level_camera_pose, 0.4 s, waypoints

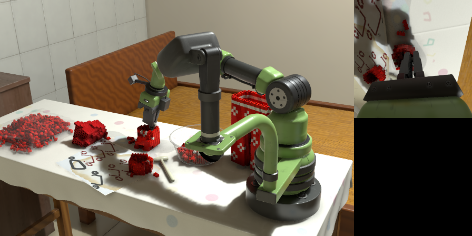R -107 534 1298, -25 96 15, 50 0 87, 7. Camera 614, -2 38 93, 100 4 0
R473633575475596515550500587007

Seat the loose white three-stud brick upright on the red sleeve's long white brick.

R473634575475596515551500586024
